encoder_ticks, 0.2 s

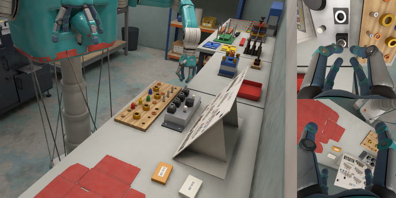R joints 96 60 -63 103 110 -103 -22, 417 -199 1242, 0 0 -100, 0 100 0, 126, tips 0 -73 123, 72 0 123, 0 72 123, -72 0 123. L joints 62 72 -80 104 -97 68 -73, 429 361 935, 0 0 -100, -48 -88 0, 24, tips 0 18 123, 18 0 123, 0 -20 123, -19 0 123. Torso joints 547. Base. Camera 1009 -571 1434, -57 65 -50, 73 68 6
3143,2726,1335,3224,3302,872,1799,126,0,-73,123,72,0,123,0,72,123,-72,0,123,2755,2866,1139,3228,948,2824,1218,24,0,18,123,18,0,123,0,-20,123,-19,0,123,547,0,0,2048

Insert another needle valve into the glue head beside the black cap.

3143,2726,1335,3224,3302,872,1800,126,0,-73,123,72,0,123,0,72,123,-72,0,123,2717,2924,1133,3315,914,2795,1256,24,0,18,123,19,0,123,0,-18,123,-20,0,123,547,0,0,2048
